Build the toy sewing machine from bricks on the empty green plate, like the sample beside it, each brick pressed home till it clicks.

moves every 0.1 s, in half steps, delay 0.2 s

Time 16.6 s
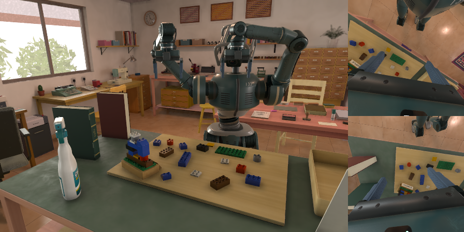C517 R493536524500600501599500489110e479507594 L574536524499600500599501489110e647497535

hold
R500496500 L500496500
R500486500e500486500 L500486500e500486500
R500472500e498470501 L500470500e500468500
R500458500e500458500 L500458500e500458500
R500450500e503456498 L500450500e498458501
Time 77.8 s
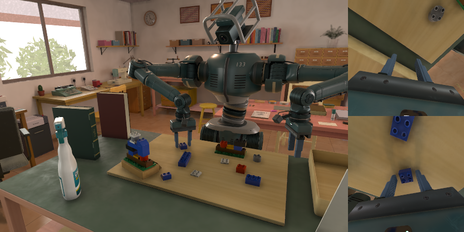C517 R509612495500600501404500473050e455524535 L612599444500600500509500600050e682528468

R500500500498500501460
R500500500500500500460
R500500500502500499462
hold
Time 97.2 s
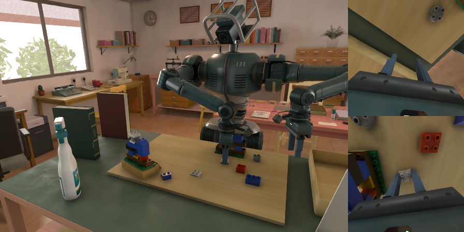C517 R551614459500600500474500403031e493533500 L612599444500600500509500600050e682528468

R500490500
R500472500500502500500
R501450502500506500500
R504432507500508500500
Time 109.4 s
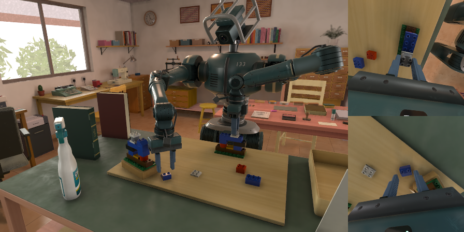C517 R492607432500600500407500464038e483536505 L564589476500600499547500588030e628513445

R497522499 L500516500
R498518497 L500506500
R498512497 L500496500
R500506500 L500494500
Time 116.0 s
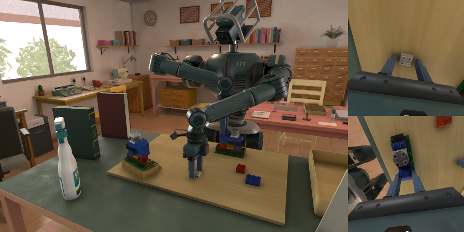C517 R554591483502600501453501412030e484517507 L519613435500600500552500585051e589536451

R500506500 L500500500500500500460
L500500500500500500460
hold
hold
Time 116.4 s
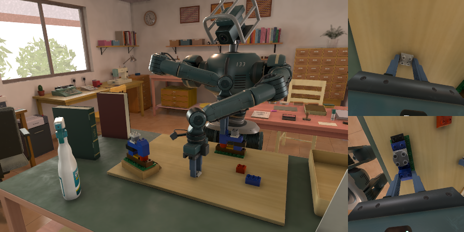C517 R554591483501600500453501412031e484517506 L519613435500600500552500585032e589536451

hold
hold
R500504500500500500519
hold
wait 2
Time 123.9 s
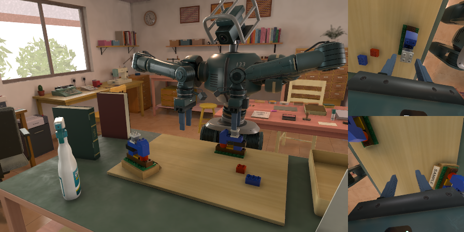C517 R511580471500600500453500412050e462515527 L564581475500600500547500588050e631510446

L524462414
L524468414
L522478422
L517490437
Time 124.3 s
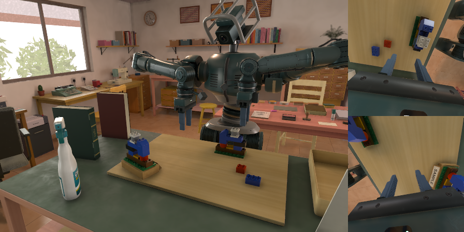C517 R512580471500600500453500412050e462515527 L569572458500600500547500588050e642509448

L512506459
L506514480
L502512492
hold
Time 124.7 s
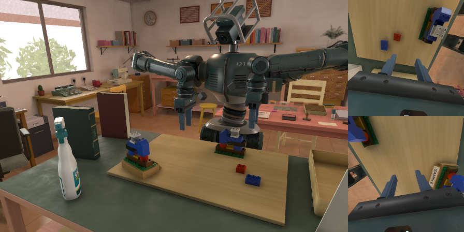C517 R511580471500600500453500412050e462515527 L573571447500600500547500588050e647511449

hold
hold
hold
hold
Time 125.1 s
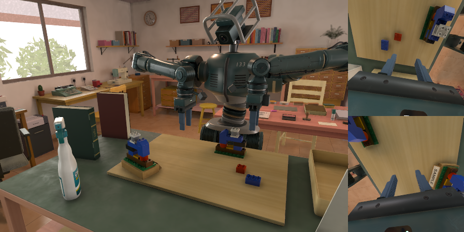C517 R511580471500600500453500412050e462515527 L573572446500600500547500588050e647512449

hold
hold
hold
hold
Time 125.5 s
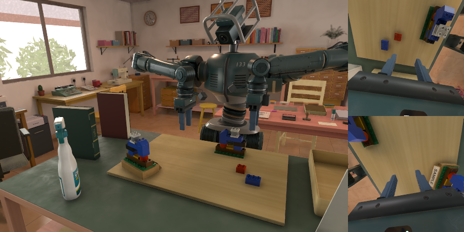C517 R511580471500600500453500412050e462515527 L573572446500600500547500588050e647511449

hold
hold
hold
hold
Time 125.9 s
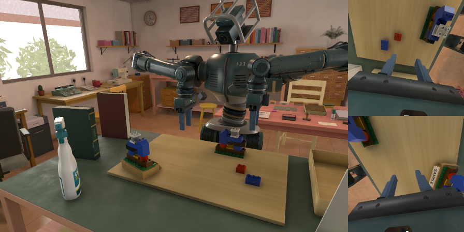C517 R511580471500600500453500412050e462515527 L573572446500600500547500588050e647511449

done
